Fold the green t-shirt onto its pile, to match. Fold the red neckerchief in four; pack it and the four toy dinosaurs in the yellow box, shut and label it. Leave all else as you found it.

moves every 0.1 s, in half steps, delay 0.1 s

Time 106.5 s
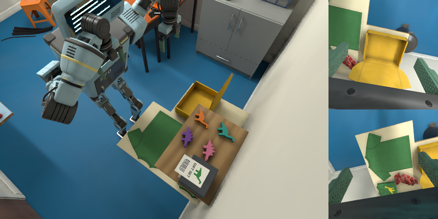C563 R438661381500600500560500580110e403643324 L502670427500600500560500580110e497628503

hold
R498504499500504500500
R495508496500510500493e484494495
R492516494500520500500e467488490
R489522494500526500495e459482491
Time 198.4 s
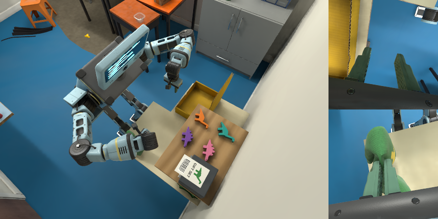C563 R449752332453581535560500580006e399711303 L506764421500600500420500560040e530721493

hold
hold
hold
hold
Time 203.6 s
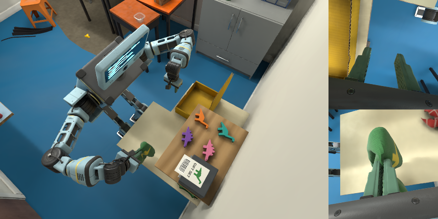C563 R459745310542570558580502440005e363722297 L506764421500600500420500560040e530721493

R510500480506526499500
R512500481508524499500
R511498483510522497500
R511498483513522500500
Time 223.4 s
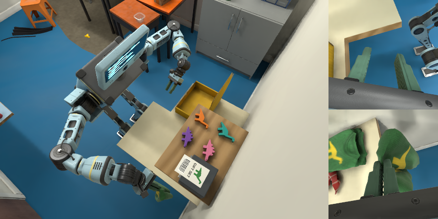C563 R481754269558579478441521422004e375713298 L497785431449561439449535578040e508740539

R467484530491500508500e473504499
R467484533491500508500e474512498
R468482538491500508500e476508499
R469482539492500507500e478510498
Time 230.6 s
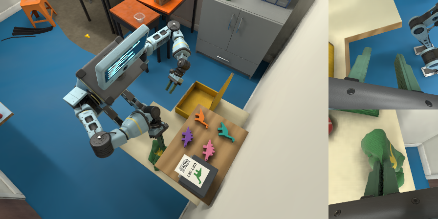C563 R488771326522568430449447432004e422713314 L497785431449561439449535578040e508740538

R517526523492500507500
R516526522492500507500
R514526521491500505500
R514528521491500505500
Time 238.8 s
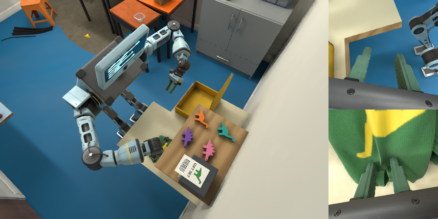C563 R479794317500600500585500447024e405732300 L497785431449561439449535578040e508740539

hold
R503500500500500500505
R503500500500500500510
R504500498
R504500498500500500506
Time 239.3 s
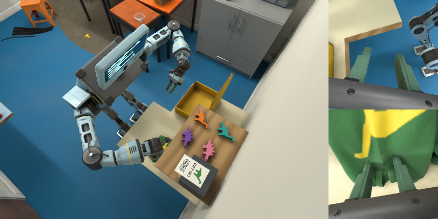C563 R480794317500600500585500447034e405732300 L497785431449561439449535578040e508740539

R504500498
R504502498500500500505
R504502498
R504500498500500500506
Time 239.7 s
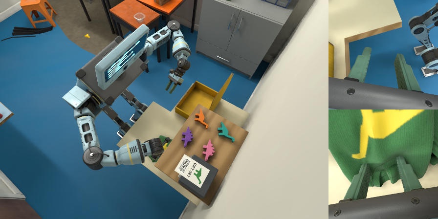C563 R481794316500600500585500447045e406732301 L497785431449561439449535578040e508740539

R504500498
R504500498500500500505
R502500497e502492501
R502500497500500500505
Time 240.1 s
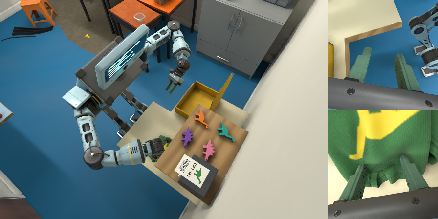C563 R481794316500600500585500447056e406731301 L497785431449561439449535578040e508740539

R504500498
R504500498500500500506
R504500498
R504500498
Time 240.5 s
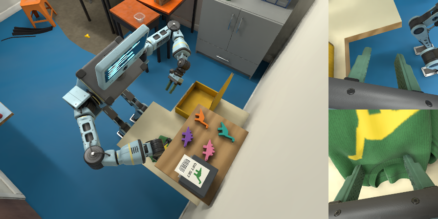C563 R482794315500600500585500447066e407731301 L497785431449561439449535578040e507740539

hold
hold
hold
R501502498498500499504
R502502497498500499508
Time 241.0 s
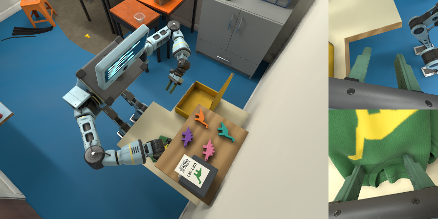C563 R483794315500600500585500447070e407731301 L497785431449561439449535578040e507740539

R502500497500500500500
R504500498500500500504
R504500498
hold
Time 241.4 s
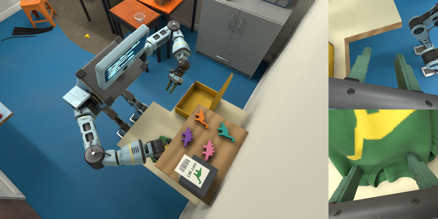C563 R483794314500600500585500447078e408731302 L497785431449561439449535578040e507740539

R501500498
hold
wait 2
R500490500
R500478500
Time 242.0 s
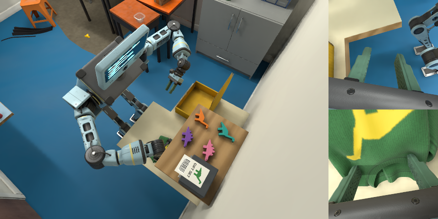C563 R483794314500600500585500447078e408731302 L497785431449561439449535578040e507740539

R500466500
R500460500
R500458500
R500460503502502501500
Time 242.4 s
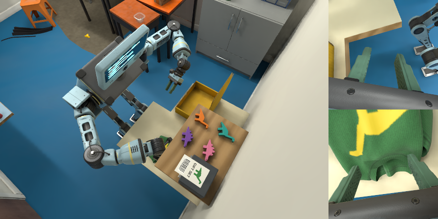C563 R483786314501600500585499447078e407727302 L497785431449561439449535578040e508740539

R503462510502510501500
R507464521500518500500
R515466539500524500500
R520468556500526500500
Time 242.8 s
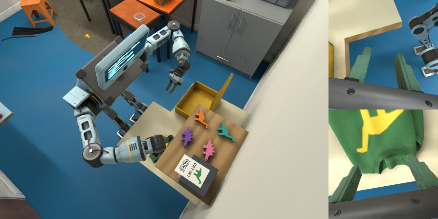C563 R485778317500600500579500439078e410724304 L497785431449561439449535578040e508740539

R528470572500528500500
R531474580500526500500e544472532
R529480570500520500500
R521486554500516500500
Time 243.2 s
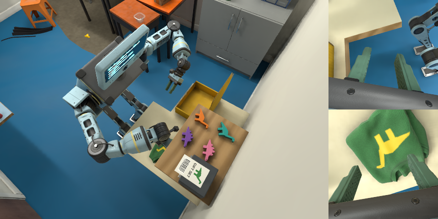C563 R491771333501600500566499425078e418718310 L497785431449561439449535578040e508740539

R511494529
hold
R500500500
hold
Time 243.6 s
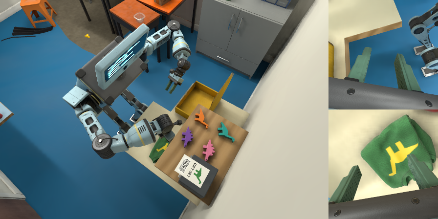C563 R493770338500600500562500422078e421718312 L497785431449561439449535578040e508740538

hold
R496500502 L498500503 B502500500
R492500504 L492500507 B504500500
R489500507 L488500509 B507500500
R486500512 L484500511 B510500500
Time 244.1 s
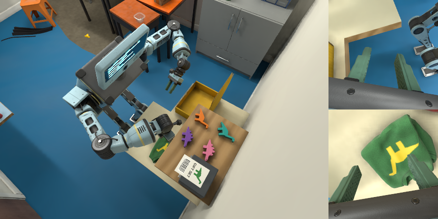C563 R492770338501600500562500422078e421718310 L497785431449561439449535578040e508739539

R482500514 L482502514 B512500500
R479502514 L481502515 B513500500
R477500517 L478500516 B514500500
R477498517 L477498517 B514500500
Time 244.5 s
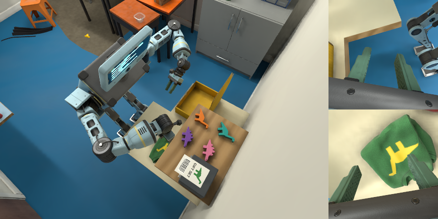C563 R493770338501600500562499422078e423717305 L497785431449561439449535578040e508739539

R479500517 L478500516e478502516 B514500500
R481500515 L481500515e481504515 B513500500
R482500514e492492497 L482500514e482502514 B511500500
R484498511 L484500511 B509500500
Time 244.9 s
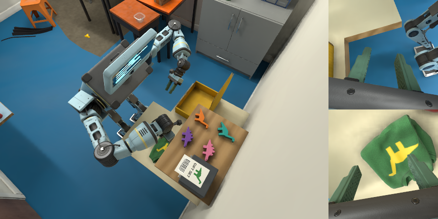C563 R493770338501600500562499422078e426717301 L497785431449561439449535578040e508739539

R488500509 L488500509 B507500500
R494502505 B504500500
hold
L499500502
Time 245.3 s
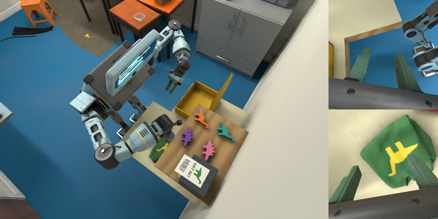C563 R493770338500600500562500422078e427716299 L497785431449561439449535578040e509739539

hold
hold
hold
R503502500498506499497
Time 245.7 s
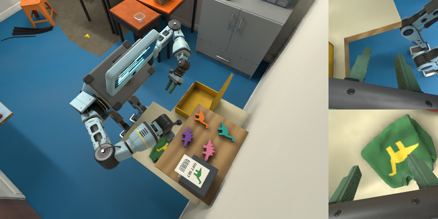C563 R493770338501600500562500422078e426716299 L497785431449561439449535578040e509739539

R506504499494512498489
R510506500490520497500
R513508500486524495492
R514508498486526495500
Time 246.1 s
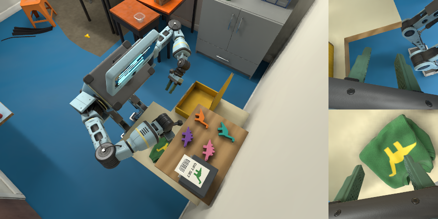C563 R494771338502600494553494415060e429715301 L497785431449561439449535578040e509739539

R515506497488528493493
R515508497486528495500
R515508497486528495492
R517506498486526495500
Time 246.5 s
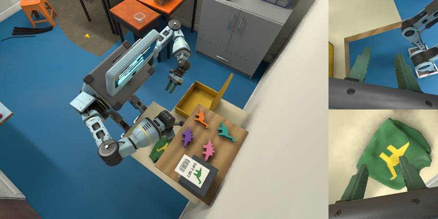C563 R498773338504599483534483407045e433713304 L497785431449561439449535578040e509739539

R518506496488526493495
R518506496490526490500
R518506496493524487496
R522506497498522483500
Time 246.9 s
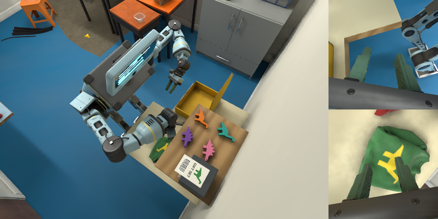C563 R501774337506596474513474404035e436713307 L497785431449561439449535578040e509739539

R524506498502520478497
R522506497503520477500e494500495
R522506497503520477496e494500495
R525504497503520477500e495500496
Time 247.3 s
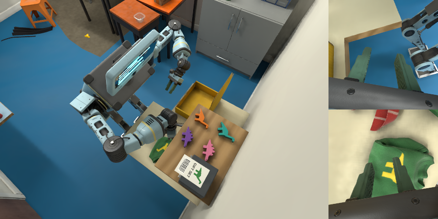C563 R507776336517595473494474404028e435713307 L497785431449561439449535578040e509739539

R525506497503520477497e498506496
R526504495504520475500
R528504496504520475496
R529504495503520477500
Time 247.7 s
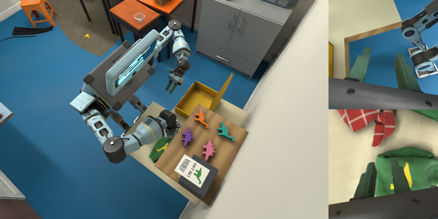C563 R512777335530591472475479406021e435715306 L497785431449561439449535578040e509739539

R531504493503520477496
R533504490503520477500
R533502490503520477497
R534500489503520477500
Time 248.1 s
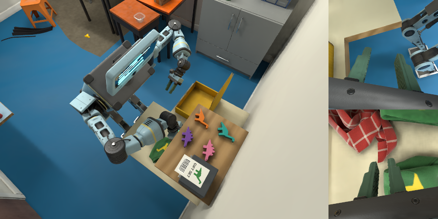C563 R519778334541586468457487411014e437717306 L497785431449561439449535578040e509739539

R535500487503520477496
R538500487503520477500
R542498485502518478500e514510508
R549500480501510486500e517506513
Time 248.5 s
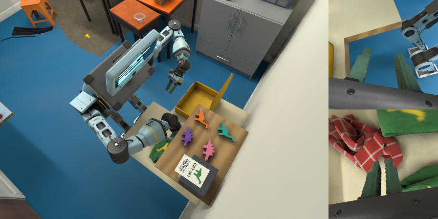C563 R529777330550578462442499419009e439720307 L497785431449561439449535578040e509739539

R554500473
R564500466
R576498460500500500491
R583502455
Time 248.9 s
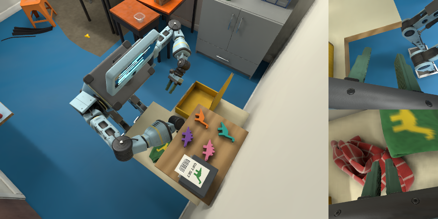C563 R540777324552577462440500420009e446723312 L497785431449561439449535578040e509739539

R584500454
R571500461
R553500470
R529500485
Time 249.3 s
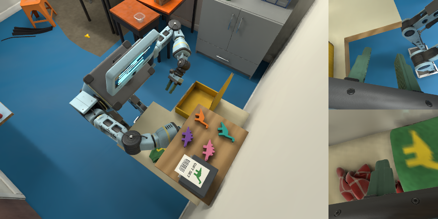C563 R557778315551577462440500420000e454729322 L497785431449561439449535578040e509739539

hold
hold
hold
R501510498
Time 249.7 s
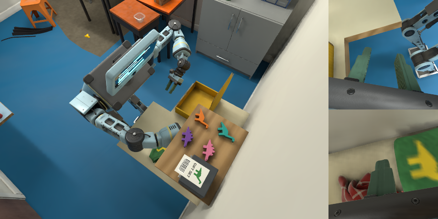C563 R559778314552577462440500420000e455729323 L497785431449561439449535578040e509739539

R502522497
R504534495
R504538495
R501538496
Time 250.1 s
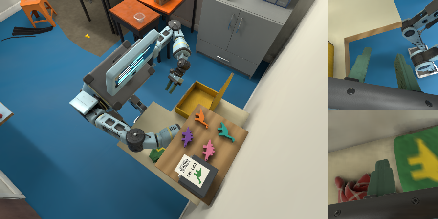C563 R560783313552577462440500420000e456733323 L497785431449561439449535578040e509739539

R498530496
R496524495
R495518494
R495510491
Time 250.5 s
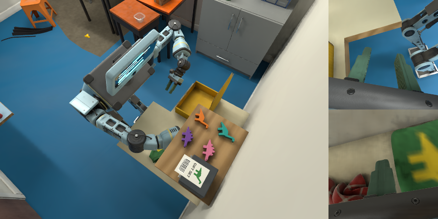C563 R559789312552577462440500420000e455736323 L497785431449561439449535578040e509739539

R493502489
R490500487
R489498484
R489500484
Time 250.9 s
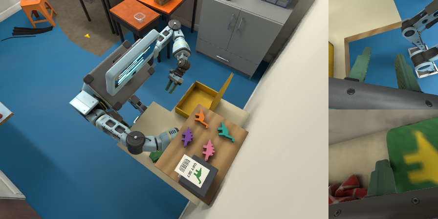C563 R557790310552577462440500420000e454736320 L497785431449561439449535578040e509739539

R488500486
R490502487e493492489
R493506489
R496514489
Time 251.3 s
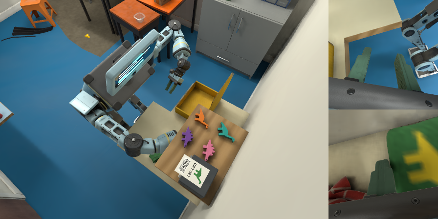C563 R555790307552576462440500420000e452735317 L497785431449561439449535578040e509739539

R496518489
R495514491
R493506489
R491502488
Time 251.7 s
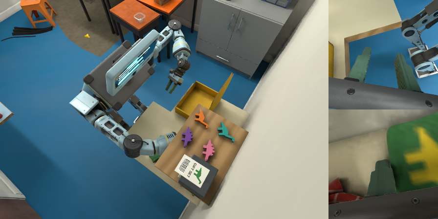C563 R554793304552577462440500420000e451736316 L497785431449561439449535578040e509739539

R493500487
R491500485
R490500487
R491500488
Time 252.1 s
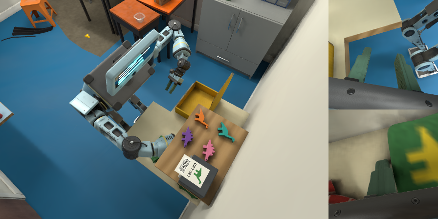C563 R552793302552577462440500420000e449736314 L497785431449561439449535578040e509739539

R493500489
hold
hold
hold
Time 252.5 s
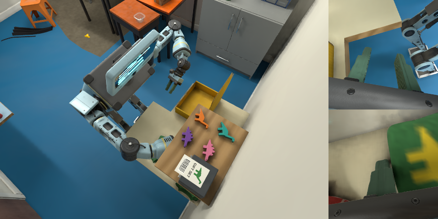C563 R551793300552577462440500420000e448736313 L497785431449561439449535578040e509739539

R504496505
R505490509
R505480514
R499470514500500500514
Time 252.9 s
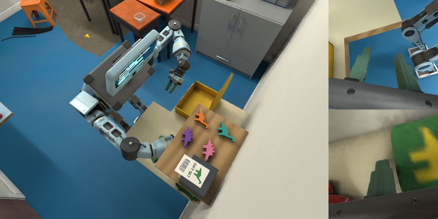C563 R552791302552577462440500420000e448735313 L497785431449561439449535578040e509739539

R488458516500500500507
R477448517500500500506
R467448523
R458456525500500500513
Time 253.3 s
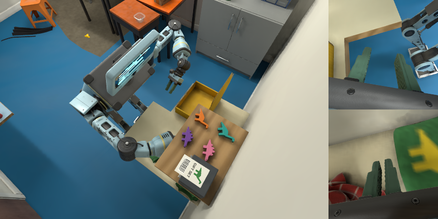C563 R547781306552576462441500420010e444728310 L497785431449561439449535578040e509739539

R448474528502498504500e464464475
R442488529505496506511
R431496527505494509500
R422498526507494511511
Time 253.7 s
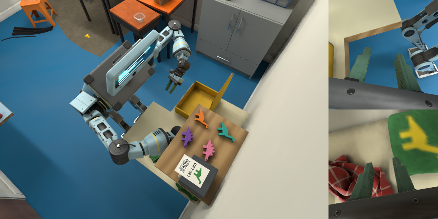C563 R534777312550579465443500418032e436722304 L497785431449561439449535578040e509739539

R419500523507494511500
R417500522505494509509
R420502521507494511500
R427504519509494515505e459490481
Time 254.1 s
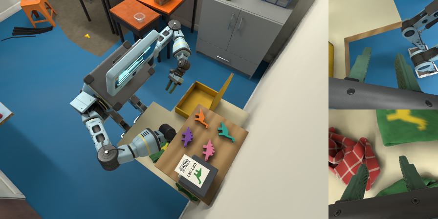C563 R517776317546584471447500415052e424720297 L497785431449561439449535578040e509739539

R430506519511494521500e465488486
R427508519515494527506e467490487
R428510518516494528500e471498488
R431512517516496528505e473498489
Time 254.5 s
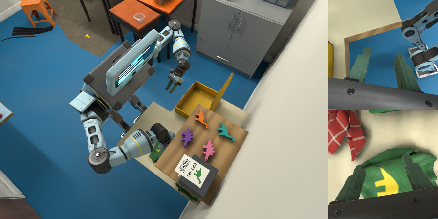C563 R501778321532593481450500413063e417718294 L497785431449561439449535578040e509739539

R442514516516496528500
R455514513516494528500
R470522510516496528500
R481530508515498527500
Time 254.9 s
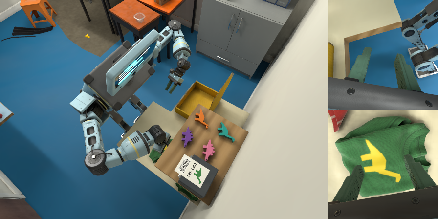C563 R491781324513599494453500412068e416720293 L497785431449561439449535578040e509739539

R491536505511498521500
R496536505508500516505
R499532502
R499528502500500503497
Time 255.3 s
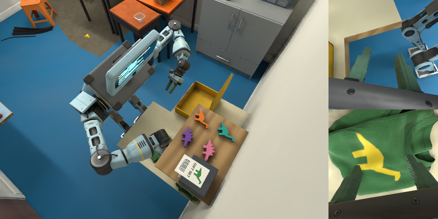C563 R489789325500600500454500411073e420724294 L497785431449561439449535578040e509739539

R500524500
R500520500
R501514498
R500508500
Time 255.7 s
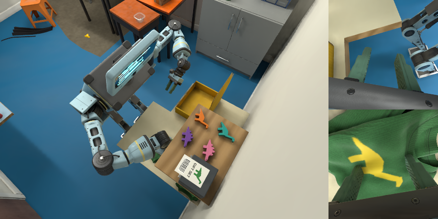C563 R489793325500600500454500411070e420726294 L497785431449561439449535578040e509739539

hold
hold
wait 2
R498500499500496500500
R497500500500490500500
